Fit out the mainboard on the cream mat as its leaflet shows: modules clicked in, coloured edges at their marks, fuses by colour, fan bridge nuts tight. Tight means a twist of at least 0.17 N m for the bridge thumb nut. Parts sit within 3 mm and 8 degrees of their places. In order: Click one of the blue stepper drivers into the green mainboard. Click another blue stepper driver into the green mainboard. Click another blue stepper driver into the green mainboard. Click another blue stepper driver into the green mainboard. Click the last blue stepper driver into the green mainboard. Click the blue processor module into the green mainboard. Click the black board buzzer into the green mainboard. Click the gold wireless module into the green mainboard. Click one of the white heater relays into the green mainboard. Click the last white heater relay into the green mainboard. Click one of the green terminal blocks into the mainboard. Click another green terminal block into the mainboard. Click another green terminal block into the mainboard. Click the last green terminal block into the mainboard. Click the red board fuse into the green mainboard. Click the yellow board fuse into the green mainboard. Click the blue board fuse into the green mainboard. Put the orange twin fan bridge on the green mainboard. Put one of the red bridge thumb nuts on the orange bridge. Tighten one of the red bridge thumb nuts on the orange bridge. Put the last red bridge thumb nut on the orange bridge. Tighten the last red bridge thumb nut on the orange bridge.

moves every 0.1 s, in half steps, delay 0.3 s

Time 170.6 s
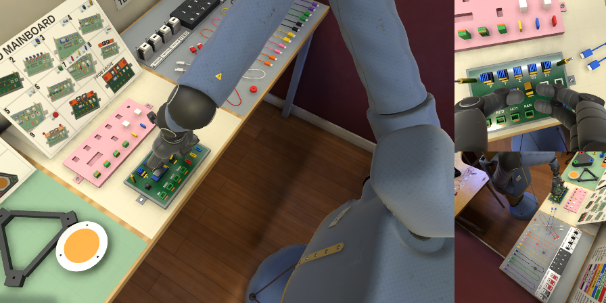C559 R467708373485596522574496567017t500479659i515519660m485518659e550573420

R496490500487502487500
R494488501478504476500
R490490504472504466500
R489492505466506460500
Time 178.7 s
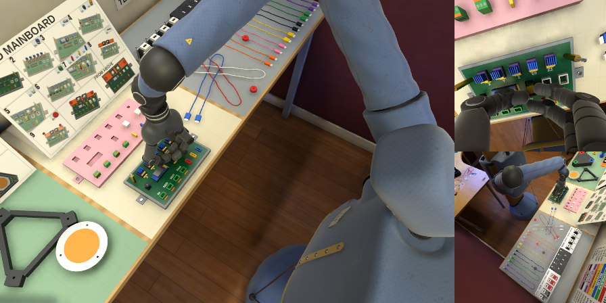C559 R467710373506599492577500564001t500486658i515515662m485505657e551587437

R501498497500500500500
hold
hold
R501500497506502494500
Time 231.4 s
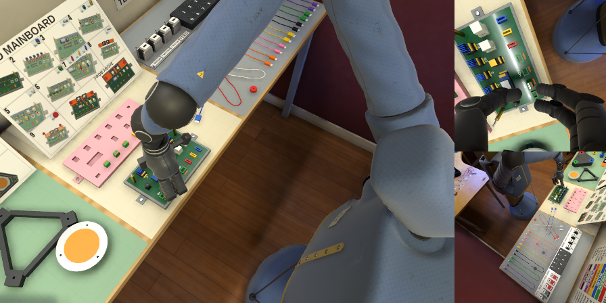C559 R464703352500600499553500415022t500474665i515519660m485518660e546573416

R400502536500502500500t500501499e447524467
R400512536500502500500e439530467
R404522534500500500500e438538468
R419538529
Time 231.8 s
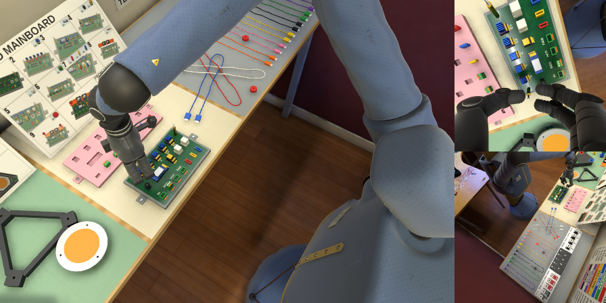C559 R444699359501600498553498415015t500480659i515518660m485518660e538575409

R438544522501500502500
R467540511
R488530503
R499514498
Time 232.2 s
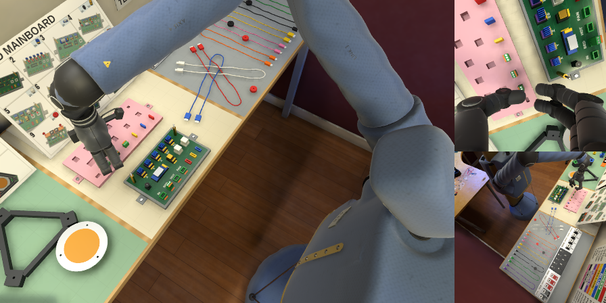C559 R424704367503600497553496415014t500481659i515518660m485518660e526582403

hold
hold
hold
R500506496
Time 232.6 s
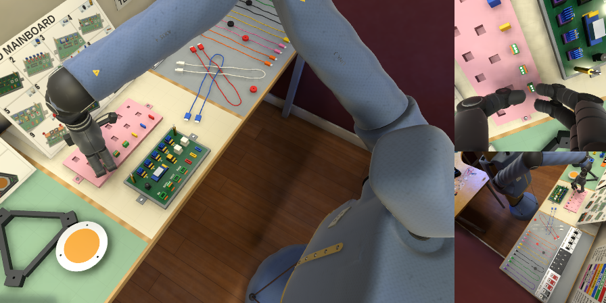C559 R419710369502600497553497415014t500481659i515518660m485518660e521587403

R501514494
R501518494
R501518497
R501514497
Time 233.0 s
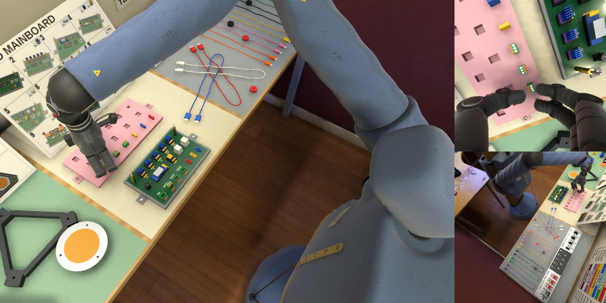C559 R419711369502600498553497415014t500481659i515518660m485518660e521587403

R501510497
R501504497
R502502499t500504500i500496500m500496501
Rt500505500i500495500
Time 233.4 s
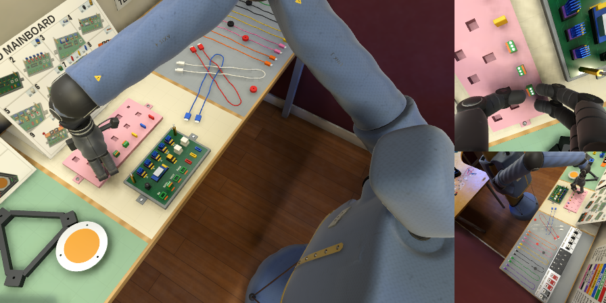C559 R419715368502600498553497415014t500481659i515518660m485518660e520589404

Ri500495500m500495500
Rt500504500i500495500m500495500
Rt500499500i500500499m500495500
Rm500495500
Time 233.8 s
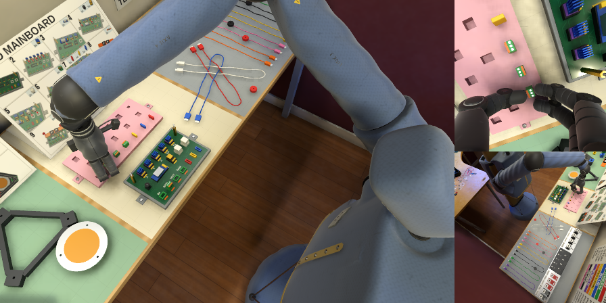C559 R419716369502600498553497415009t500484659i515515660m485515660e520590404

Rt500501499i500498499m500499499
Rt500504498i500496499m500499498
R501498497t500506497i500494498m500498498
Rt500506496i500494497
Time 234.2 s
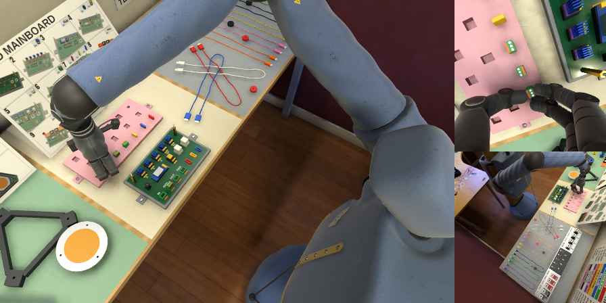C559 R419716369502600498553497415005t500484659i515514660m485510660e520590404

Rt500506497i500493497m500498499
hold
R501496497m500499499
R501488497
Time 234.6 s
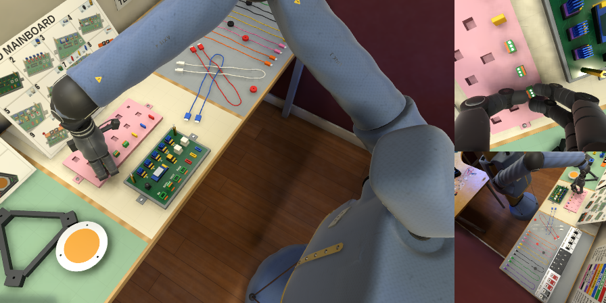C559 R419716369502600498553497415002t500485659i515513660m485508658e520590404

R502476496500498500500t500506497m500499500
R510462496500486500500e513474483
R520454494502470499500
R534456490502444499500
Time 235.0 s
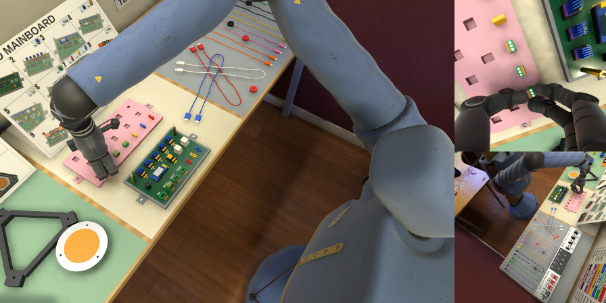C559 R419715369502600498553497415002t500486659i515513661m485507658e520589404

R546464490500424500500
R553472490500412500500
R556476488501406497500e543444466
R558482487501404497500i500491496e543444459
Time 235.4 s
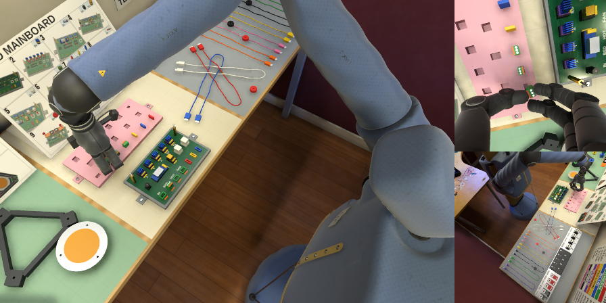C559 R423707367502600499571497429001t500486659i515514661m485506658e525581400

R558486487501404497500
R559490489500404500500
R556492488500404500500
R558494487499404498500e543460466
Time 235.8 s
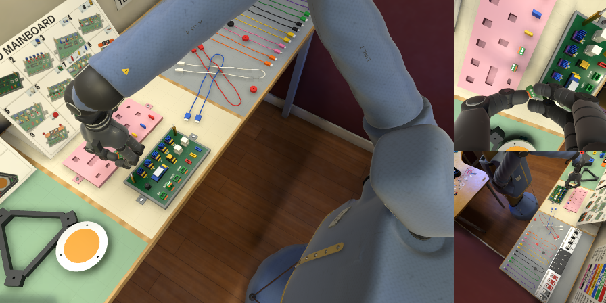C559 R435702365503600501599497489001t500486659i515514661m485506658e535569394

R558498487499404498500e541462463
R558498487499404498500
R557500490499404498500
R556504488499404498500
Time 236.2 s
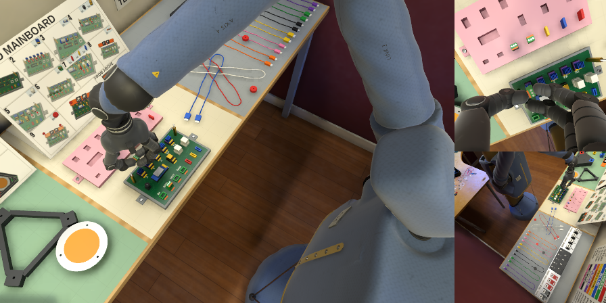C559 R447701363502600503582497557001t500486659i515513661m485506658e546559387

R556508488499404498500
R556512488499406498500e528494522
R555516489499410498500e517514577
R547524492499422498500e503530595
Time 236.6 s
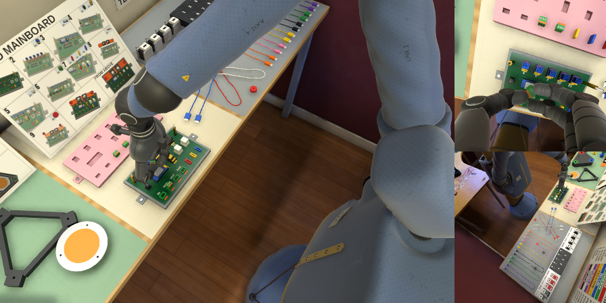C559 R459701361500600503525497597001t500486659i515513661m485506658e555551381

R533528493500440500500e491534584
R519526493500466500500e482530558
R507520493499486498500e481524538
R502512496e486516518
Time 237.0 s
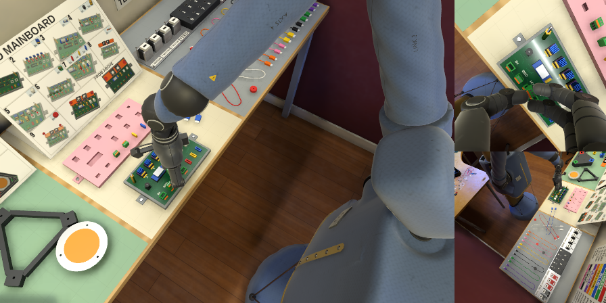C559 R470705359499600501462498592001t500486659i515513661m485506658e560553391

Re494508509
R502498499
hold
hold
